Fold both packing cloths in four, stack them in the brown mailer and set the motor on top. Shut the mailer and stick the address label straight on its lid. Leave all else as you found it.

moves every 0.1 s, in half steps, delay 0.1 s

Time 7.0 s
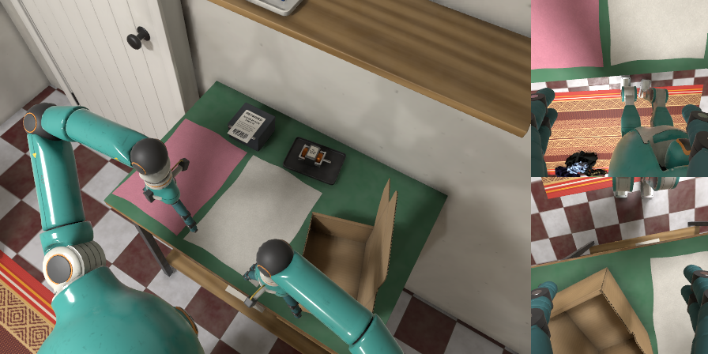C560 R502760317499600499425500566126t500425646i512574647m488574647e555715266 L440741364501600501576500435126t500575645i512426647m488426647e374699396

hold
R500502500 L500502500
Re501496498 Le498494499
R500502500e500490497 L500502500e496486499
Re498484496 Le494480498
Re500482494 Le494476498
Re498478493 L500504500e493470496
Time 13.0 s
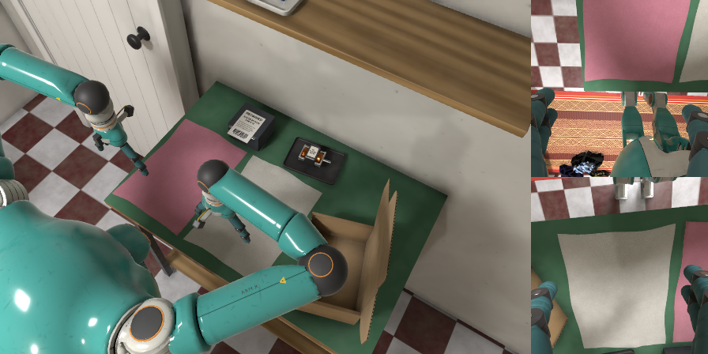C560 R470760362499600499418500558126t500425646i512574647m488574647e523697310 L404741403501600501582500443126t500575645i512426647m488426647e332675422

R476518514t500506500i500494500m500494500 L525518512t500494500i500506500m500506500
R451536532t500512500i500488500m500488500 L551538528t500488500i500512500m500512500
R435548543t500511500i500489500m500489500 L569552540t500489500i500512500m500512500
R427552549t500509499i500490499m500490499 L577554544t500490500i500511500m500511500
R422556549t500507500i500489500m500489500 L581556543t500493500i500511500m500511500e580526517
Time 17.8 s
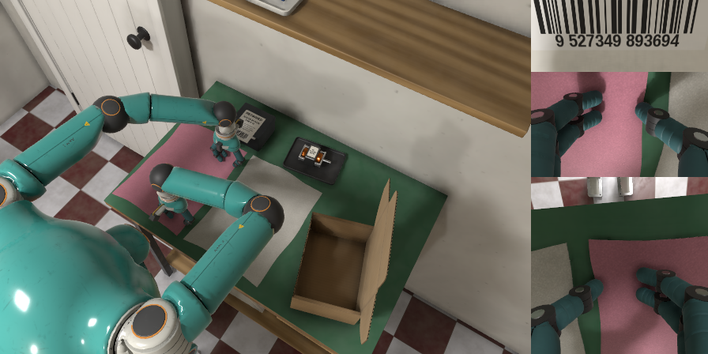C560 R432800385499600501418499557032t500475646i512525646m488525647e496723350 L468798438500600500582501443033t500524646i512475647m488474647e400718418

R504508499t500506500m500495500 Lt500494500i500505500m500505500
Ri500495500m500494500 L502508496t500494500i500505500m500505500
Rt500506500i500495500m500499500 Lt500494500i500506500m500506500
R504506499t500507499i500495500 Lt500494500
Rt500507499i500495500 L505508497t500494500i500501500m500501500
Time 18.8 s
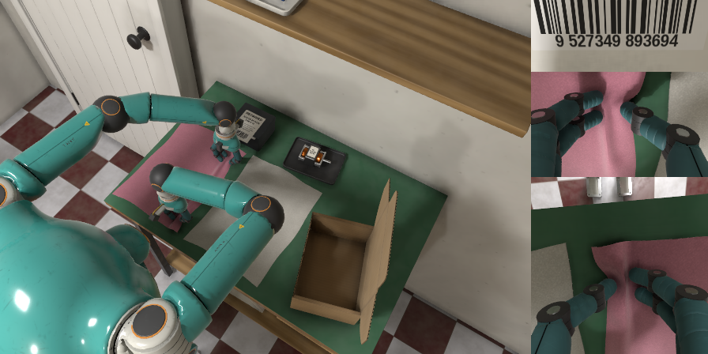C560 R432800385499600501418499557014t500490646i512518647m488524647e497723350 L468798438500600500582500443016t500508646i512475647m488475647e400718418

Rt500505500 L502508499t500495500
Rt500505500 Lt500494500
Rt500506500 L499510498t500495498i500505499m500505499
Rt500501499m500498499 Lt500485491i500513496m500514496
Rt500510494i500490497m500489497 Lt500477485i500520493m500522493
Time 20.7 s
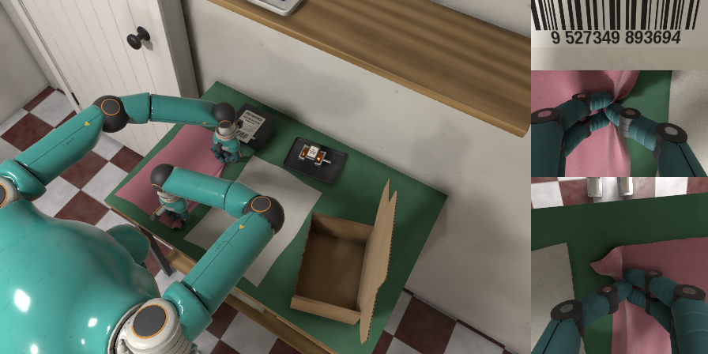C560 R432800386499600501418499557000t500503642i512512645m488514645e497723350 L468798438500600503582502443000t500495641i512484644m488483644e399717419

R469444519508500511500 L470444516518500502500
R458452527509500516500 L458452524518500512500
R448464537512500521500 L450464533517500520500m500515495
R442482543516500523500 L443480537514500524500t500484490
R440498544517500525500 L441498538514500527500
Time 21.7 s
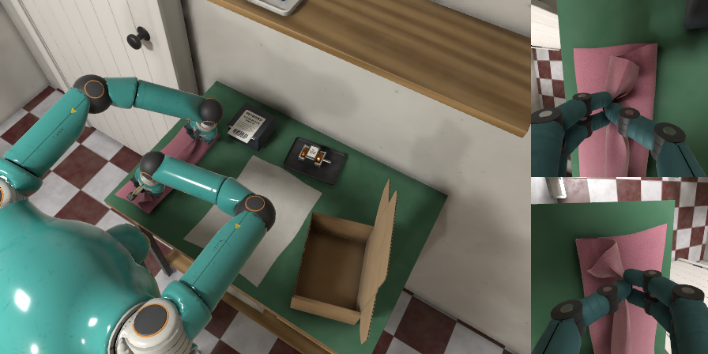C560 R408790403467592522425460553000t500503642i512512645m488514644e491729352 L444788453472591532575541448000t500495641i512484645m488484645e393705422

R480540514508500511500 L479540512506500513500
R489524508 L489524508
hold
hold
hold
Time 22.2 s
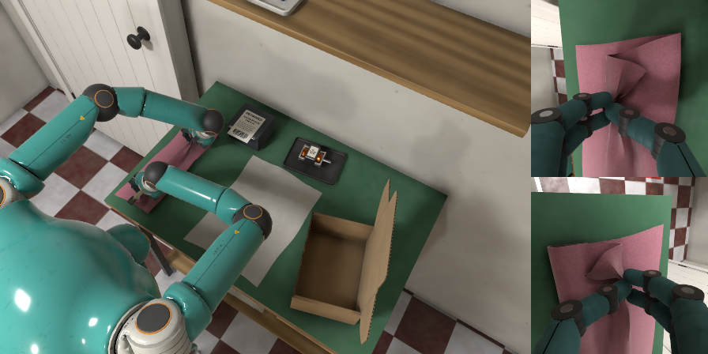C560 R403798407459587527429451550000t500503642i512512645m488514644e490737351 L439796456465586536571550450000t500495641i512484645m488484645e396710421

hold
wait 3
R497498502 L497498502
R493496505t500508494i500490496m500492497 L493496505t500493495i500510496m500510496
R490494507t500487501i500504500m500504500 L490494507t500515502i500499500m500498500
R490494507t500471504i500514502m500513502 L489496505t500526504i500489502m500489502
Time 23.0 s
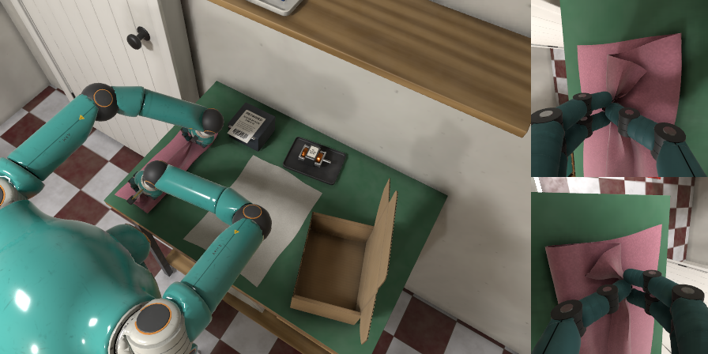C560 R402798407459587527429451550000t500503642i512512645m488514644e489737351 L438796457465586536571550450000t500495641i512484645m488484645e395710421

R491494504t500471504i500517502m500515503 L491496504t500532504i500486502m500487502
R491496504t500479502m500511502 L492494506t500523502i500489501
R492496506i500506500 L490494507t500512501
R489496508t500497500i500502500 L487496509i500499500
R480496514 L479498515t500501500
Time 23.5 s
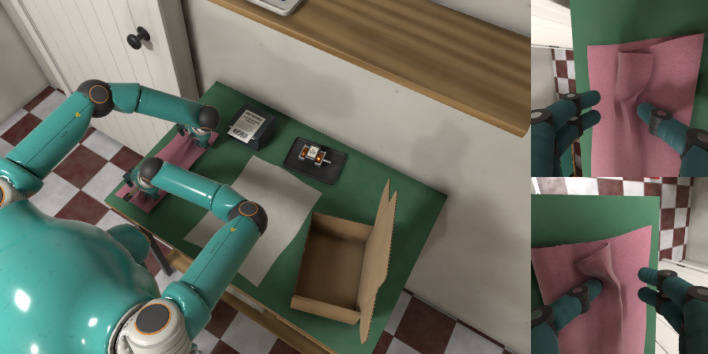C560 R400796409459587527429451550038t500472645i512528647m488527647e487736353 L436794458465586536571550450039t500528645i512472646m488472647e393708423

R469498519 L470498521
R464498522 L464498522
R464496522 L463496524499500498500
R461494525499500498500 L459494526498500497500
R461490527495500493500 L459488526495500493500
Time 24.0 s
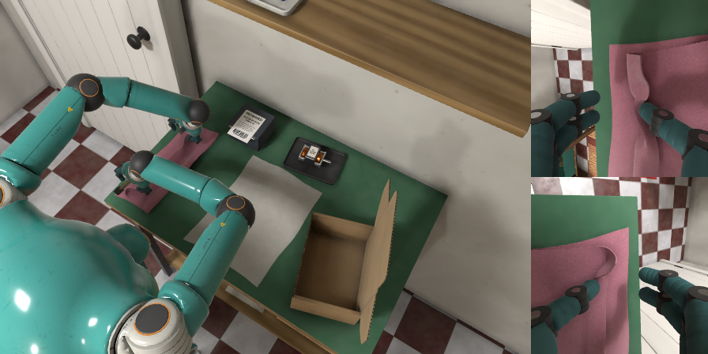C560 R392796414459587527429451550040t500471645i512528646m488528647e479736357 L428793464465587536571549450040t500529645i512472646m488472647e386706426

R469466522490500485500 L469462519490500485500e440460515
R487440509486500480500 L480434502484500477500
R526438489487500478500 L470436467484498477500
R564454473488500479500e530448501 L453462433485498481500
R590472464490500485500e564464487 L443482415488500489500
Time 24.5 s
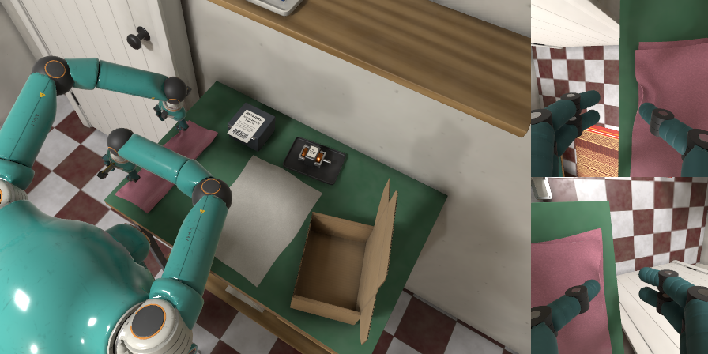C560 R389785417472594519423466554040t500471645i512528646m488528647e467725363 L419782464478594527577533446040t500529645i512472646m488472647e368695430

R602486461493500490500e584480473 L436494408491498494500
R602496458495500493500e587492464 L436500408492498496500
R602498458495500493500e585492458 L441500405489498495500
R601498459495500493500e578490455 L460500401489498495500
R601498459494500495500e574490453 L484504397491498494500
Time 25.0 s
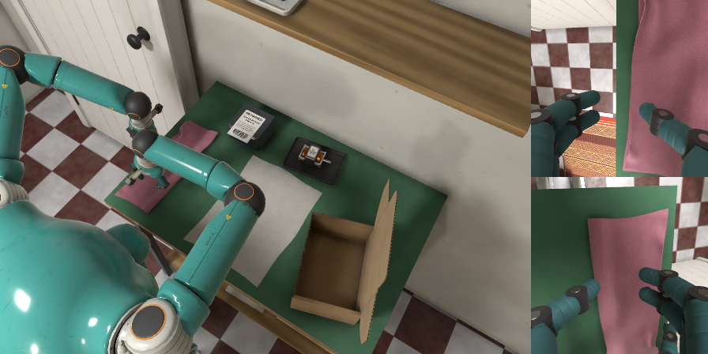C560 R415781406481597514420477556040t500471645i512528646m488528647e488720356 L404780440486597519580522444040t500529645i512472646m488472647e346688430

R603498460494500495500 L517508398491500494500
R603496460495500493500 L544510406491500494500
R600496462495500493500 L565510415491498497500e580504503
R601496463494500492500 L576512420492498496500e594506498
R604500474494498492500 L578510423492500496500e593510494
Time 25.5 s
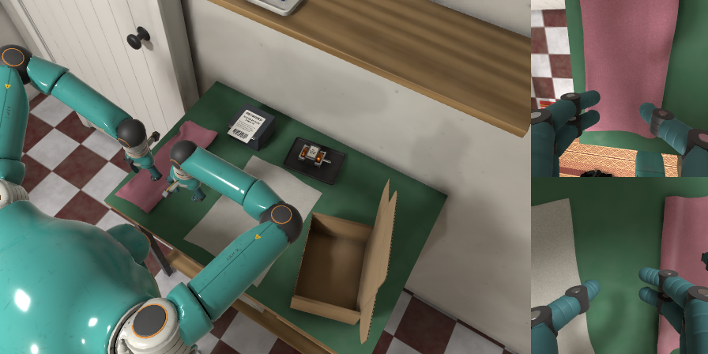C560 R443780395486599510419483556040t500471645i512528646m488528647e507717340 L410782414491599511581514443040t500529645i512472646m488472647e354688430

R603504494494500492500 L575512423492500496500e588514490
R594508527493500493500 L578512423493500493500e589516484
R580510559494500492500 L578510426493500493500
R564516582494500492500 L578512423492498496500
R552512595496500491500 L576510427494498495500
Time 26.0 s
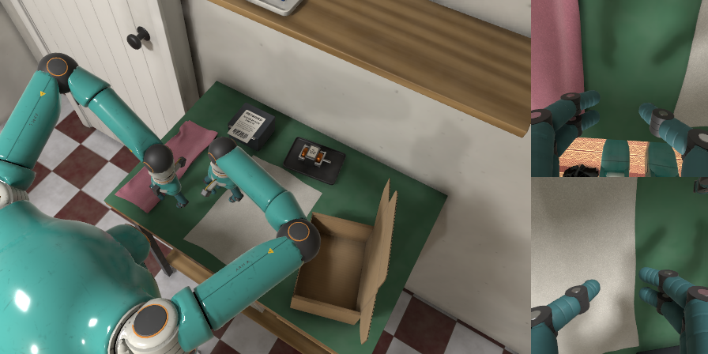C560 R470783400493600504418492557040t500471645i512528646m488528647e512716335 L433785391496600504582506443040t500529645i512472646m488472647e384693425

R545516600495500493500 L571520431494500495500
R541520598497500492500e426508569 L561530440494500495500e563528468
R536526587498500494500e423510564 L535540463
R530530574498500494500 L512544486
R519544548499500496500 L500536497
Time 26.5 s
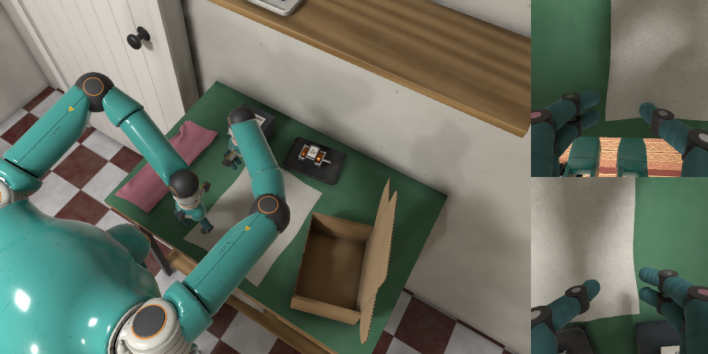C560 R483788424499600499418499557040t500471645i512528646m488528647e492720353 L448793376499600500582501443040t500529645i512472646m488472647e398701418

R507548524
R503538508 L500502500
hold
hold
hold
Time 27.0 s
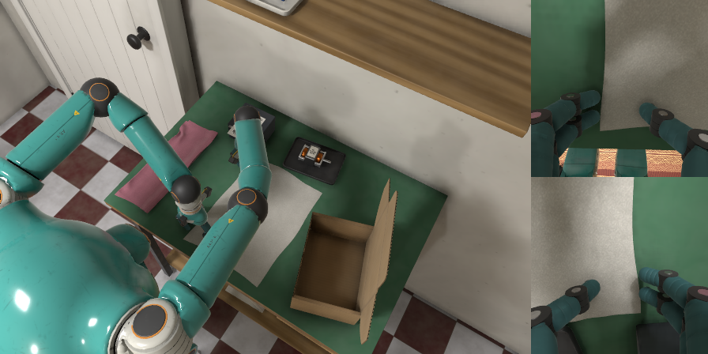C560 R485796428500600499418501557040t500471645i512528646m488528647e487724355 L448796376499600500582500443040t500529645i512472646m488472647e399702418

hold
R503506498 L503504500
R508514497 L506512501
R508516497 L504516499
R503512500 L502512499
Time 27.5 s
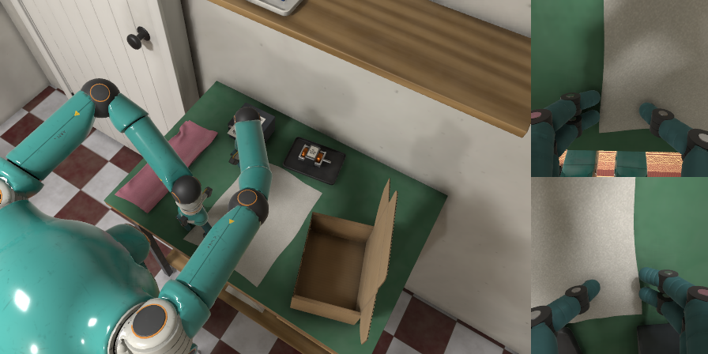C560 R486798428500600499418501557040t500471645i512528646m488528647e488726355 L449798376499600500582500443040t500529645i512472646m488472647e399704418

R500508500 L500506500
R500508500 L500508500m500501500
R500508500
R501508502 Lt500501501
R501506502
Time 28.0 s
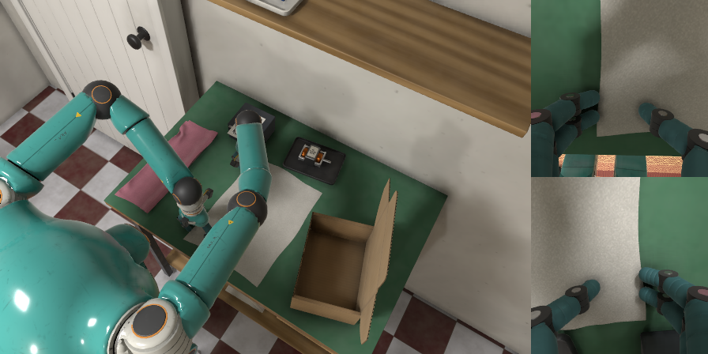C560 R486800428500600499418501557040t500471645i512528646m488528647e487727355 L449798376500600500582500443040t500529645i512472646m488471647e399704418

hold
hold
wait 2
R502506499m500501501 L498508501500502500500t500502501m500502499
hold
L500508500500500500500
